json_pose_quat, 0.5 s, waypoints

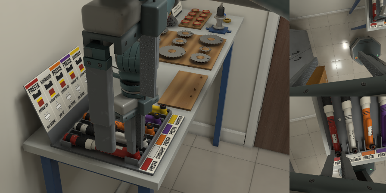R 493 181 910, 0 0 -100, -33 -94 0, 19. L 360 500 1252, 0 0 -100, 0 -100 0, 128. Base. Camera 180 886 1542, 32 -79 -53, -92 -38 1
{"right": {"position": [0.493, 0.181, 0.910], "rotation": [0.001, 0.986, -0.169, -0.001], "gripper": 0.019}, "left": {"position": [0.360, 0.500, 1.252], "rotation": [0.001, 1.000, 0.000, -0.001], "gripper": 0.128}, "base": [0.000, 0.000, 0.000]}

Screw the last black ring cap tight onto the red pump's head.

{"right": {"position": [0.492, 0.181, 0.910], "rotation": [0.001, 0.712, -0.702, 0.001], "gripper": 0.013}, "left": {"rotation": [0.000, 1.000, 0.000, -0.001]}}
